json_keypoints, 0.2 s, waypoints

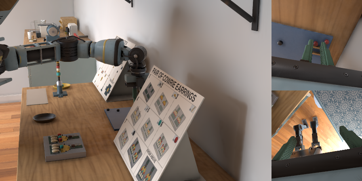R 289 -198 252, 0 0 -100, 0 -100 0, 110. L 574 557 37, -1 0 -100, 89 46 -1, 19. Base. Camera 982 -1059 530, -24 94 -26, 97 25 -2
{"right": {"points": [289.4, -198.3, 372.0, 289.5, -133.3, 252.0, 289.4, -263.3, 252.0]}, "left": {"points": [574.7, 557.1, 157.4, 591.0, 565.8, 37.3, 556.7, 548.1, 37.6]}, "base": [0.0, 0.0, 0.000]}

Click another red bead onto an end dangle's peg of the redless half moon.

{"right": {"points": [289.9, -198.5, 372.1, 289.9, -133.5, 252.1, 289.9, -263.5, 252.1]}, "left": {"points": [574.1, 556.2, 145.1, 590.5, 564.7, 24.9, 556.1, 547.3, 25.2]}, "base": [0.5, 0.2, 0.000]}
